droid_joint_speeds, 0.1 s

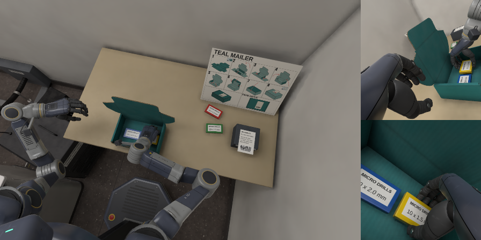R joints 30 58 -99 105 20 -82 79, 463 -44 876, 2 0 -100, 100 1 2, 47, tips 14 10 124, 21 72 125, 4 71 126, -13 72 121, -28 67 109. L joints 45 34 -11 94 83 -108 -46, 450 243 1042, 12 -51 -85, -51 71 -49, 35, tips 15 -21 124, 21 -72 125, 4 -72 125, -13 -73 122, -27 -75 109. Torso joints 603. Base. Camera 263 -257 1883, 31 7 -95, 23 -97 0

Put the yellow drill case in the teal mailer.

[0.03, 0.02, -0.05, -0.02, 0.01, 0.06, 0.02, 0.66, 0.009, -0.090, 0.010, 0.000, 0.040, 0.010, -0.010, 0.030, 0.020, 0.000, 0.000, 0.000, 0.000, 0.000, 0.000, -0.01, 0.03, 0.00, 0.00, 0.01, 0.00, 0.03, 0.63, 0.000, 0.000, 0.000, 0.000, 0.000, 0.000, 0.000, 0.000, 0.000, 0.000, 0.000, 0.000, 0.000, 0.000, 0.000, -0.012, 0.000, 0.000, 0.00]
